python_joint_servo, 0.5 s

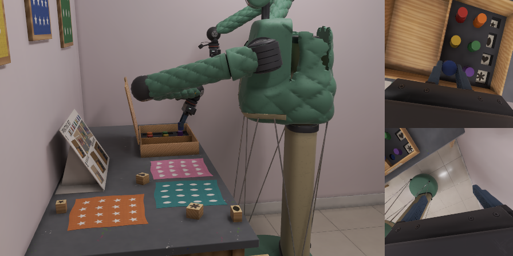R joints 36 136 -49 140 113 -61 12, 321 -587 392, 0 0 -100, 0 -100 0, 110. L joints 76 1 -105 115 -128 100 -49, 491 -222 111, 41 11 -91, 25 -97 -1, 32. Torso joints 747. Base. Camera 224 1929 635, 9 -97 -24, -100 -9 -1
right.servo_j([0.624, 2.382, -0.864, 2.446, 1.967, -1.066, 0.204])
right.gripper.move(0.110)
left.servo_j([1.334, 0.016, -1.831, 2.009, -2.230, 1.738, -0.850])
left.gripper.move(0.032)
torso.move(0.747)
base.move(0.000, 0.000, 0.000)

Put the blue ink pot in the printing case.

right.servo_j([0.625, 2.382, -0.863, 2.446, 1.968, -1.067, 0.204])
left.servo_j([1.294, -0.010, -1.863, 1.956, -2.275, 1.708, -0.853])
left.gripper.move(0.022)
base.move(0.000, 0.000, -0.001)
